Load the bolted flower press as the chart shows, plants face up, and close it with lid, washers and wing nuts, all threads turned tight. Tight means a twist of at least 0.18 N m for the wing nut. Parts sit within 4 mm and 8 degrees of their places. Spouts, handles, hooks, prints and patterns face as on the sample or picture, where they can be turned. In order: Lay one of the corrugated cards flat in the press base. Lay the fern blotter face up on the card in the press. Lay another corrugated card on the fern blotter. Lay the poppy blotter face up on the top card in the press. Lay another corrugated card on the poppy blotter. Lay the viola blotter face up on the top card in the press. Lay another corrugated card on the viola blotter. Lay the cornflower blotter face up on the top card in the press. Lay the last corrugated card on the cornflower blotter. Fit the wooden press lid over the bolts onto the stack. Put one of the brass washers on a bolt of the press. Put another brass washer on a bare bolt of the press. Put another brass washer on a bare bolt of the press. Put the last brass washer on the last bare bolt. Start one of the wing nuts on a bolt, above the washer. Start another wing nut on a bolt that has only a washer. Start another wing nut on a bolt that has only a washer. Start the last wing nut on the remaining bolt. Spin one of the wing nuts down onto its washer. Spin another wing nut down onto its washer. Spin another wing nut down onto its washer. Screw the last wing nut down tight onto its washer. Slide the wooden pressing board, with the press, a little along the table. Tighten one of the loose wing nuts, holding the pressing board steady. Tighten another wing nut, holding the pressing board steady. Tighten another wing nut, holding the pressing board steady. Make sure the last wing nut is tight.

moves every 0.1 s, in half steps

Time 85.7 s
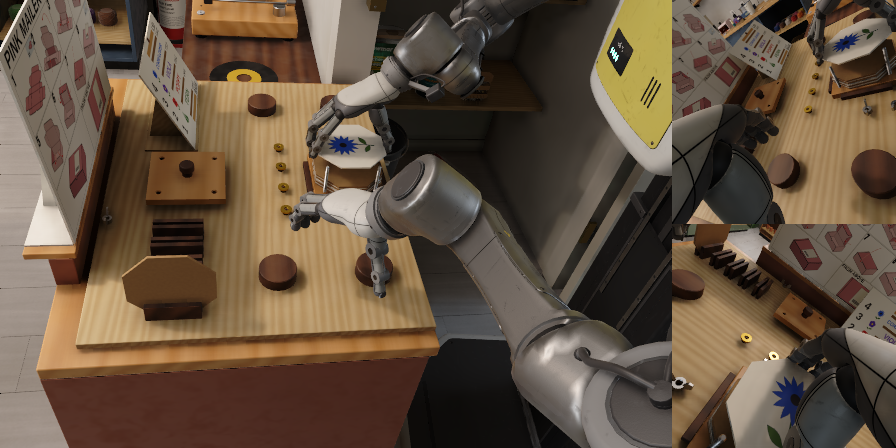C543 R528659468500600497401500486104t508482629i525620631m507618632r489618629e595627550 L523651397497600504568505427104t507526626i525373625m507372626r489371622e567581294

R502518499t498505501
R502524499500502500500t498505501
R503530500t498505501
R503532500t498505501e508502501
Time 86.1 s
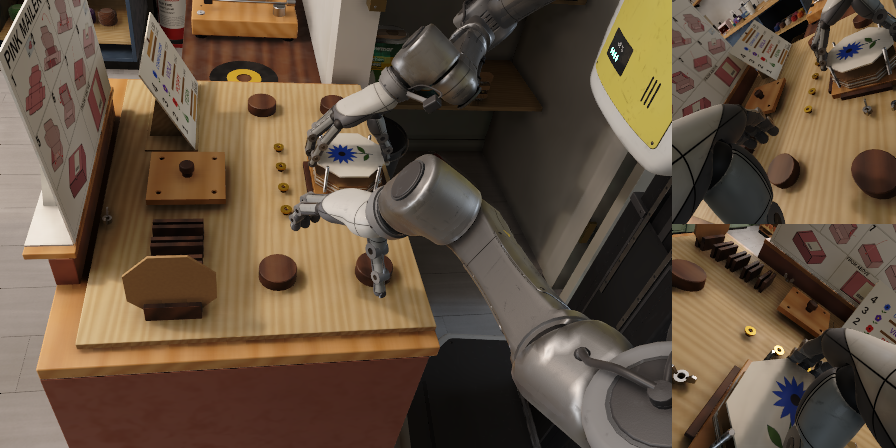C543 R528665468500600497401500487104t508483629i525621631m507618632r489618629e597629549 L523651397497600504568505427104t507526626i525373625m507372626r489371622e567581294

R502524499t498505501e506502501
R501516502t498505501
Rt498505501m500499500
Rt498505501
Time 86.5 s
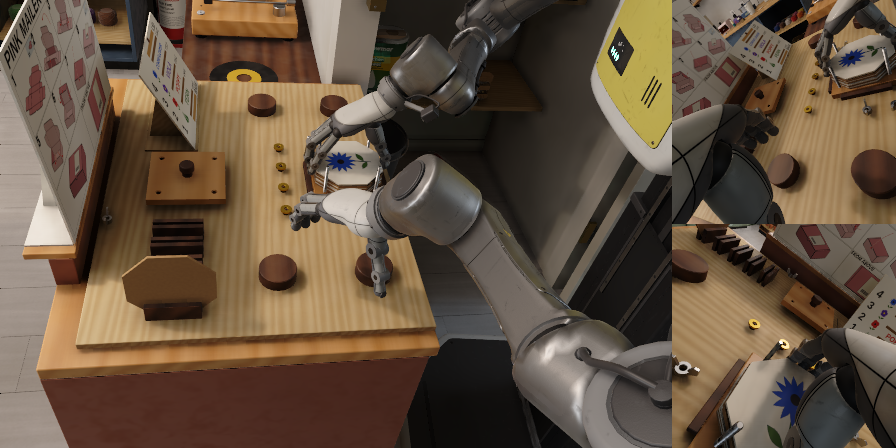C543 R528669468500600497401500487104t508483629i525620631m507619632r489619628e598629549 L523651397497600504568505427104t507526626i525373625m507372626r489371622e567581294

Rt498505501i499495502
Rt498505500
Rt499502500i500497501m500499500r500498501
Rt500500501i501500500m500500501r501500500
Rt500499500i500501500m500501500r500501500
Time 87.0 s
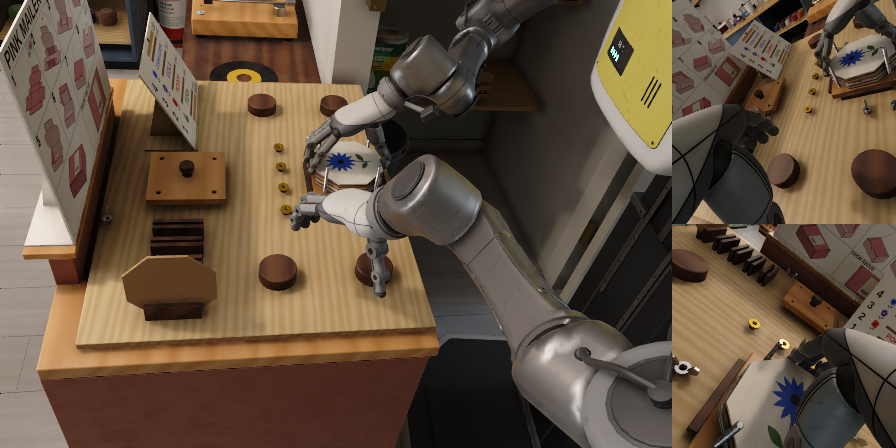C543 R528669468500600497401500487104t508482628i525621631m507620631r489619629e599629549 L523651397497600504568505427104t507526626i525373625m507372626r489371622e567581294

Ri500501499m500501499r500501499
Rt500500499i500501499m500501498r500501499
Rt500499499i500501499m500502498r500501499
Rt499495498i500505496m500505497r500505497
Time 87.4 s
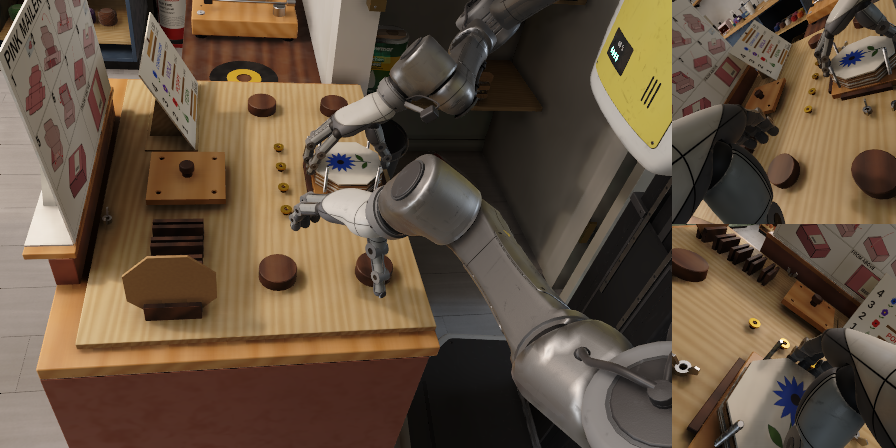C543 R528669468500600497401500487104t508480627i525623630m507621630r489620627e599629549 L523651397497600504568505427104t507526626i525373625m507372626r489371622e567581294

Rt499493498i500506495m500506496r500508494
Rt499495499m500505497
Ri500502498
R502486499
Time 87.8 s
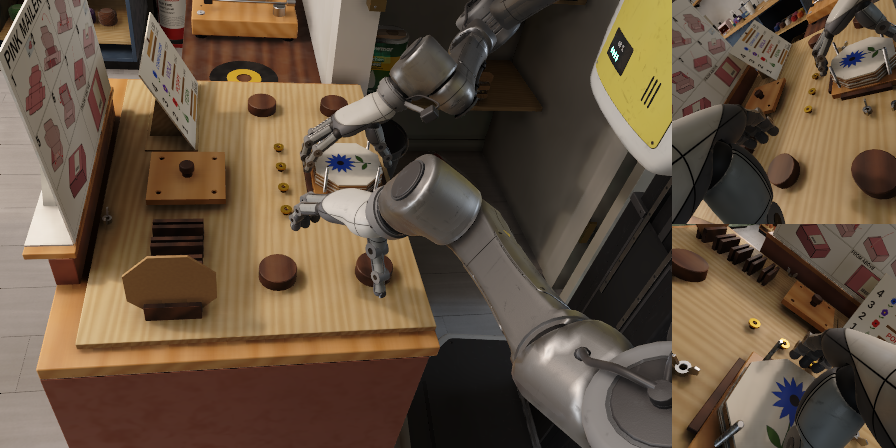C543 R528669468500600497401500487104t507474626i525628625m507627626r489628622e599629549 L523651397497600504568505427104t507526626i525373625m507372626r489371622e567581294

R502462499
R484450490494500499500i500499501
R453452471486500499500
R429462455477500498500
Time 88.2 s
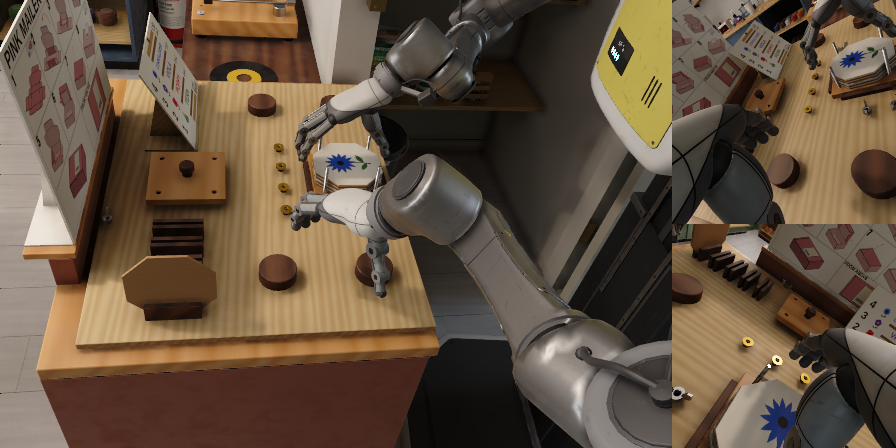C543 R523660465501600492401500487104t507474626i525627625m507628626r489628621e593628547 L523651397497600503568505427104t507526626i525373625m507372626r489371622e567581294

R417472447473500499500e438498469
R414480444472500497500
R414482444470500499500
R417482441467500498500
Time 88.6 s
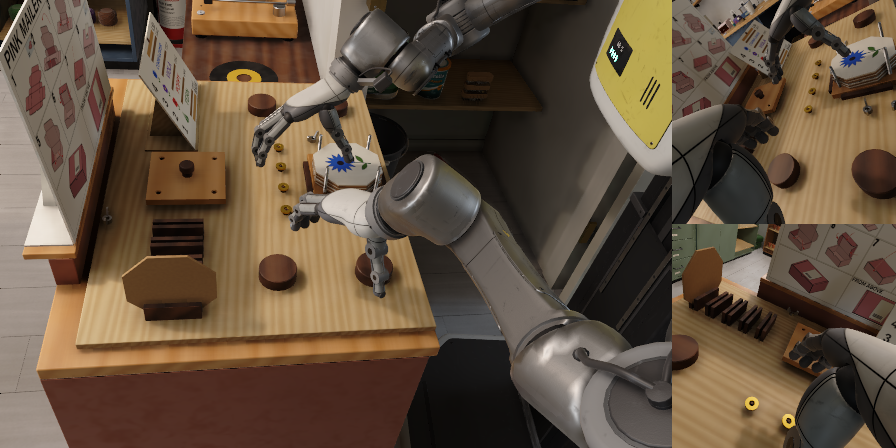C543 R507656453504597475401501487104t507474626i525627626m507628626r489628621e580628539 L523651397497600503568504427104t507526626i525373625m507372626r489371622e567581294

R420486439465502498500
R422490437459502498500
R424492433455502499500
R428496429452502498500
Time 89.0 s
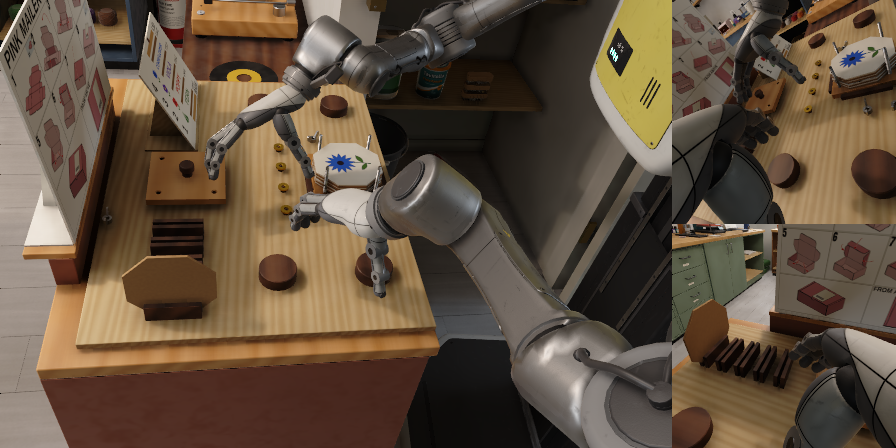C543 R490653438507586449401501487104t507474626i525627626m507628626r489628621e572630528 L523651396497600503568505427104t507526626i525373625m507372626r489371622e567581294

R434502427449502498500
R439506423445502496500
R441508419442502496500
R445510421442502496500
